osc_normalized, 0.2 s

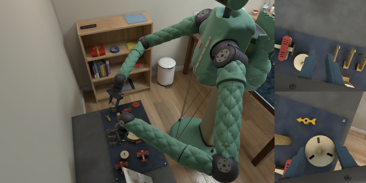R 774 127 70, 30 37 -88, 77 -64 0, 55. L 719 479 127, 37 11 -92, 29 -96 0, 22. Camera 564 1054 1136, 2 -71 -71, -100 1 -3

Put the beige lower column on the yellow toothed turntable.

[-0.003, 0.002, -0.001, 0.000, 0.000, 0.000, 0.19, 0.000, 0.000, 0.000, 0.000, 0.000, 0.000, 0.60]
